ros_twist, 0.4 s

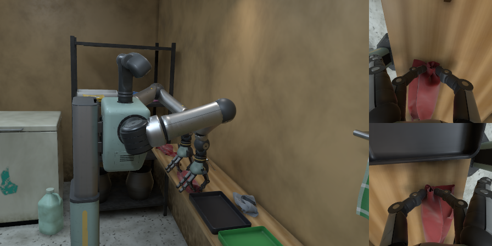R 421 23 18, -2 0 -100, -100 -1 2, 14, tips 0 -18 144, 23 97 134, 0 14 146, -23 98 134. L 424 266 18, -1 -1 -100, 100 1 -1, 16, tips 0 19 144, 23 -98 134, 0 -15 146, -23 -100 131. Base. Camera -110 -1334 691, 30 93 -23, 95 -29 6

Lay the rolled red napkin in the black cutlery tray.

right_twist: {linear: {x: 0.000, y: 0.000, z: 0.000}, angular: {x: 0.00, y: -0.01, z: 0.00}}
right_gripper: {position: 0.011}
right_thumb: {thumb_x: 0.000, thumb_y: 0.003, thumb_z: 0.000}
right_index: {index_x: 0.000, index_y: 0.001, index_z: 0.001}
right_middle: {middle_x: 0.000, middle_y: -0.012, middle_z: -0.005}
right_ring: {ring_x: 0.000, ring_y: 0.004, ring_z: -0.005}
left_twist: {linear: {x: 0.000, y: -0.002, z: -0.001}, angular: {x: 0.00, y: -0.02, z: 0.00}}
left_gripper: {position: 0.011}
left_thumb: {thumb_x: 0.000, thumb_y: -0.007, thumb_z: -0.001}
left_index: {index_x: 0.000, index_y: -0.001, index_z: -0.003}
left_middle: {middle_x: 0.000, middle_y: 0.012, middle_z: -0.003}
left_ring: {ring_x: 0.000, ring_y: 0.005, ring_z: 0.002}
cmd_vel: {linear: {x: 0.000, y: 0.000}, angular: {z: 0.000}}
